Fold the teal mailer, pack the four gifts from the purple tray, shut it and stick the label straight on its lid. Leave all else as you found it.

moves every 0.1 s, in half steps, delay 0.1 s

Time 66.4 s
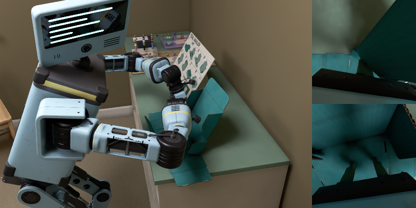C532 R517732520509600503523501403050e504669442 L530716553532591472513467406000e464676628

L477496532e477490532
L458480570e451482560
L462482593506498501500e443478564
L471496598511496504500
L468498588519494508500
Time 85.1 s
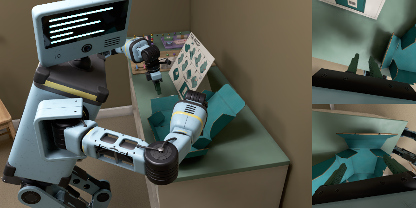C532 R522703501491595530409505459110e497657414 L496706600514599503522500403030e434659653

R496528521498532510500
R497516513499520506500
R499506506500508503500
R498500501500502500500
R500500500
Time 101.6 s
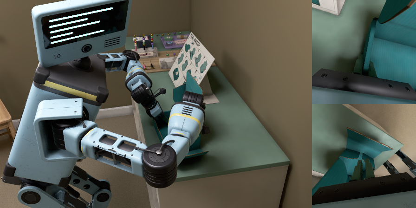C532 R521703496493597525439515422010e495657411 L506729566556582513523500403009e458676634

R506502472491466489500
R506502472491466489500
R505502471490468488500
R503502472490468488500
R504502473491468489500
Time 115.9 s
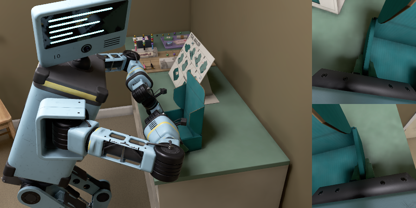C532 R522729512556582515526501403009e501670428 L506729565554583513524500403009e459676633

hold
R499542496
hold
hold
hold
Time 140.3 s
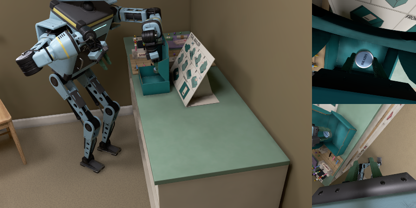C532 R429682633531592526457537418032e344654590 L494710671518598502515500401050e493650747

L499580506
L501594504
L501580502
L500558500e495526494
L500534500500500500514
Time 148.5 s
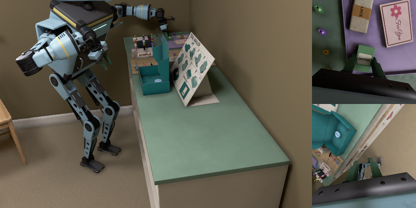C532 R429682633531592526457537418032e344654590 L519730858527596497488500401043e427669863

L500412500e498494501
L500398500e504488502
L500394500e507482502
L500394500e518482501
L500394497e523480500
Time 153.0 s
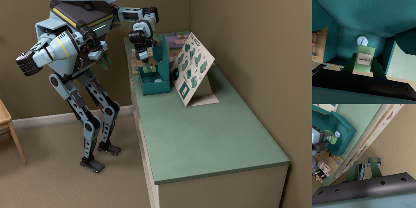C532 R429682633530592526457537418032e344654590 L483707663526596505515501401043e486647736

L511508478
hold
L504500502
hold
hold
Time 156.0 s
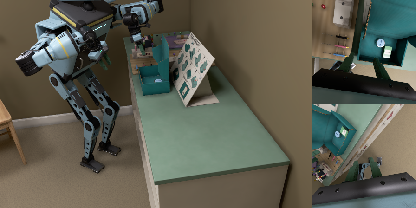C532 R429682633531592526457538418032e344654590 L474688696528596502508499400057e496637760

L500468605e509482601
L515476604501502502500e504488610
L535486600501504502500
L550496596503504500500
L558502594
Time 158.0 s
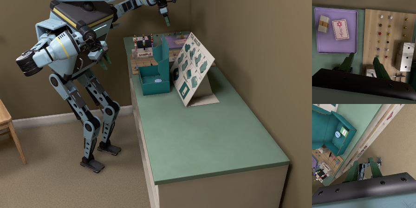C532 R429681633531592526457538418032e344654590 L520682803527596499496500400057e455654856

L548502600500502500500e478506510
L546502599500504500500e487504506
L546500599502504499500e493502503
L546500599502504499500e500500500
L548500598e509498495
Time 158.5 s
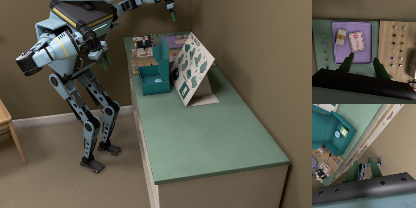C532 R429682633531592526457537418032e344654590 L532682830527596498492500400057e449655859

L549500599502502499500e519496492
L549500599502504499500e527494489
L547506596
L541532580502502499500
L532564562502502499500
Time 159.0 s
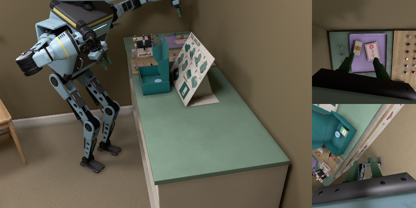C532 R429682633531592526457537418032e344654590 L545684857527596497489499401057e455654856

L519590533
L508602509
L502606499
L502598496
L500564497
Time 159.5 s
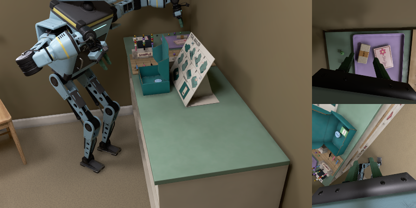C532 R429682633531592526457537418032e344654590 L548709863527596497489500401057e456654855

L500526497
hold
hold
hold
L500502500
L499506498500500500497
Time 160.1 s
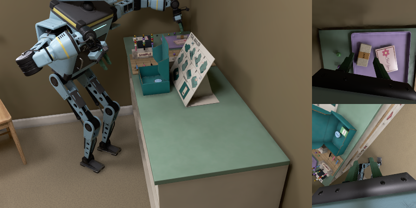C532 R429682633531592526457537418032e344654590 L548715863527596497489500401057e456655855

L499534496
L498560494500498500500
L498558494
L499542496
L502532499
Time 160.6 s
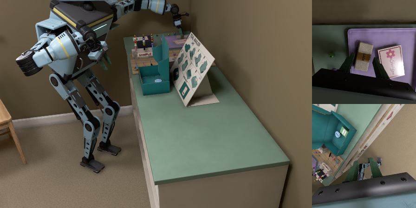C532 R429682633531592526457537418032e344654590 L548726862527596497489500401054e457655855

L500528500
L500516500
hold
hold
L500500500500500500460
L500500500500500500460
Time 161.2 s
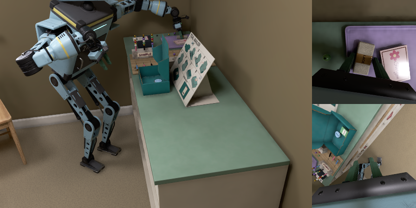C532 R429682633531592526457537418032e344654590 L548731862527596497489500401054e459655854

L500500500500500500460
L500500500500500500490
L500500500500500500490
L500500500500500500490
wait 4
L500468500
L500436500e483500508
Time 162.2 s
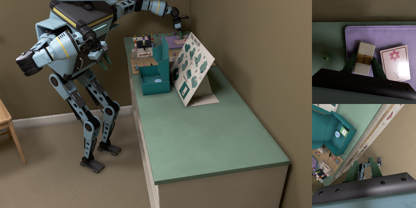C532 R429682633531592526457537418032e344654590 L548730862527596497489500401044e459655854

L498412501e481500508
L500398500e487498506
L500392500e495496504
L500392500e503496497
L499392496
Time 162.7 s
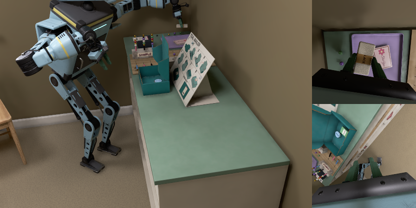C532 R429682633531592526457537418032e344654590 L548704862528596497490500401044e455655856

L494396487
L480414462
L467434437500498500500
L456460417
L452480405498498501500
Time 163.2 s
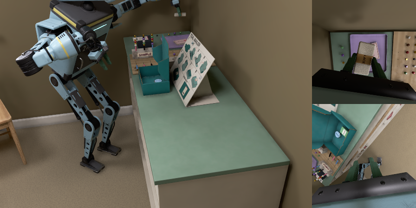C532 R429682633530592526457537418032e344654590 L542681852528596498491501400044e454654856

L451490401498496501500e482510509
L452492400e492508506
L454494398498498501500e497502503
L455494397498498501500e506496498
L455496397500496503500e518496493
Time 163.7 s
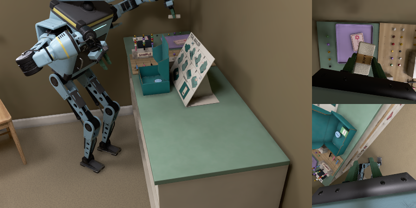C532 R429682633531592526457537418032e344654590 L529677826529596499494501400044e450655859

L457496396e522494490
L459498395497498503500e530492486
L460500396497498503500
L458500397498496501500
L457500399
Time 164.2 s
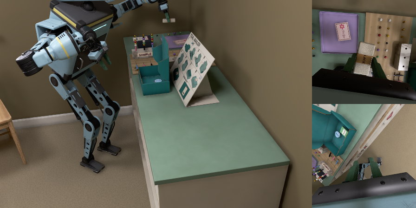C532 R429682633530592526457537418032e344654590 L518676799528596499497500400044e456653855

L455502397498498501500
L455502400498498501500
L454504401500496500500
L454504401e563474441
L452504402500498503500e563466431
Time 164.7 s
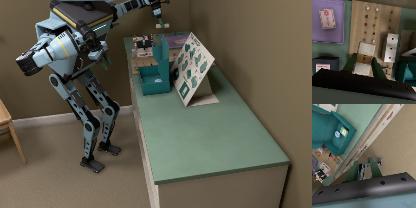C532 R429682633530592526457537418032e344654590 L506677771528596500500500400044e471649845

L450504404498496501500
L449508405
L449506405500498500500
L447506406
L445508406498496501500e544472392
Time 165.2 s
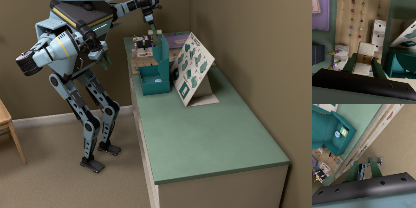C532 R429682633530592526457537418032e344654590 L492678745528596501503501400044e489641823

L443510407
L444508409500498500500
L444510409500498500500e515468382
L446512407498496501500e502460385
L462522405498496501500e496474390
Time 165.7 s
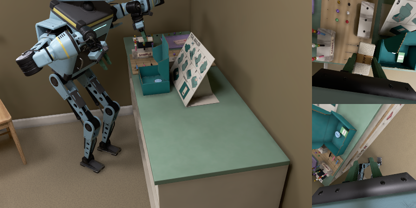C532 R429682633530592526457537418032e344654590 L477681720528596502506501400044e497633791

L480534403498496501500
L500546405498494501500
L513552407499492498500
L523560414499492498500
L528568423497494500500
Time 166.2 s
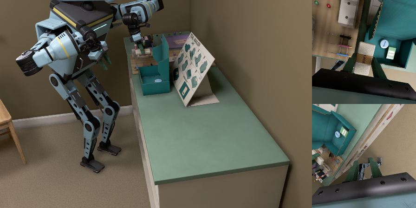C532 R429682633530592526457537418032e344654590 L474692695527596504512501401044e496634763

L533580445e494546458
L534584465e498544476
L523558484
L511524494500500500500
L504502499
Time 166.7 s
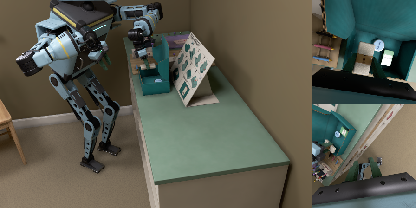C532 R429682633530592526457537418032e344654590 L480710684527596504514500401044e495644753

hold
hold
hold
L502542499
L502582496
L502596499e497550487
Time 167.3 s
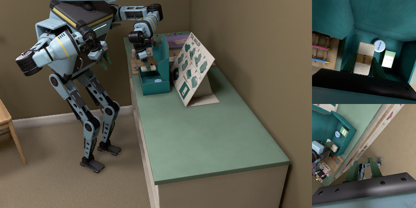C532 R429682633531592526457537418032e344654590 L481716683527596504515500401044e495647752

L502582499e498540494
L498558501e497530493
L498534501499500498515
L500514500499500498510
hold
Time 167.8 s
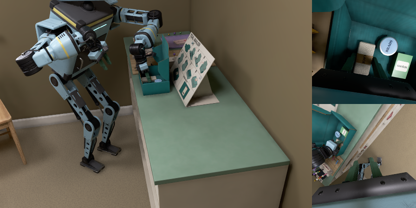C532 R429682633531592526457537418032e344654590 L481731683528596504514500401054e494656750

hold
hold
hold
L500474500
L500442500
L496410498
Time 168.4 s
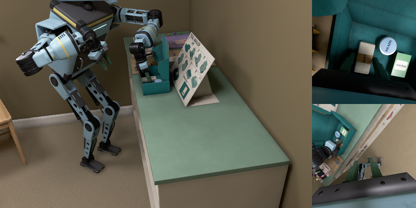C532 R429682633530592526457537418032e344654590 L481728683528596504514500401054e494656750

L491398502500500500540e499438506
L487396518
L481404541501498502500
L478416562501496502500
L476426576500496500500
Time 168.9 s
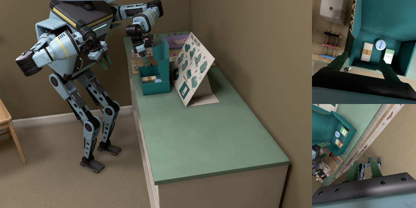C532 R429682633531592526457538418032e344654590 L477702689527596504515500401094e495641755

L480432583500494500500
L486438588501494502500e506460577
L500448595503494500500
L514458600
L530474601501496502500
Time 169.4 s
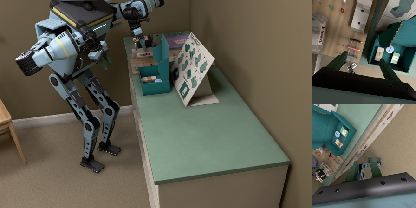C532 R429682633531592526457538418032e344653590 L474685712528596505520500402094e497631775

L542486603501496502500
L550494601501496502500
L552500597500496500500
L554502595e465526616
L554502595502496499500e457524615
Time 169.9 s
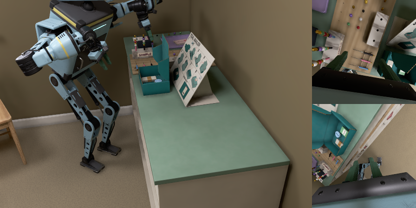C532 R429682633531592526457538418032e344654590 L487682739527596506523499403094e494636808

L555502597
L555502597
L555500594500496500500
L555500594
L555502594502496499500
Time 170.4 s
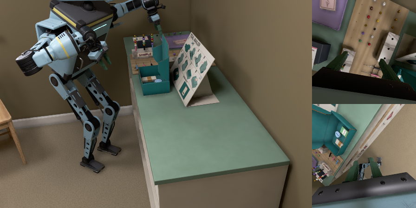C532 R429682633531592526457538418032e344654590 L502682765527596506525499403094e480644836

L554502595
L554500595500498500500
L555502594500496500500
L555502594
L555500594502498499500
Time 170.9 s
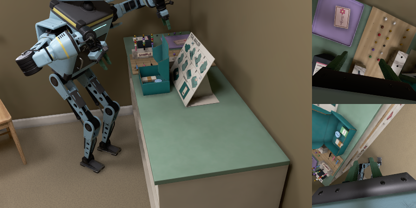C532 R429682633531592526457537418032e344654590 L517683791526596507528499404094e464651850

L555500597502496499500e469514520
L554502595e477512513
L555500594500496500500e486510508
Re500502500 L557500596e493506503
L557502596502498499500
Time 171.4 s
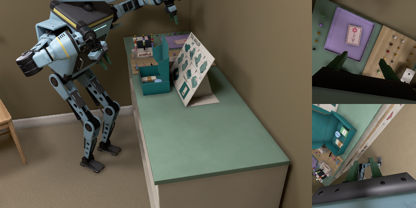C532 R429682633531592526457538418032e344654590 L530683815526596508530500405094e457654855

L556506591502496499500
L547534578
L537564558
L521588532
L508602509
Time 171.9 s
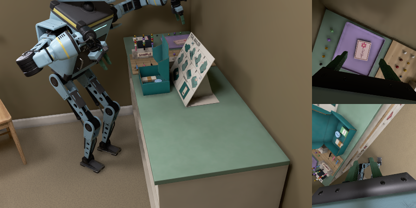C532 R429682633531592526457537418032e344654590 L544693838525596509532500405094e457655855

L500608497
L499600496
L500564497
L500526497
hold
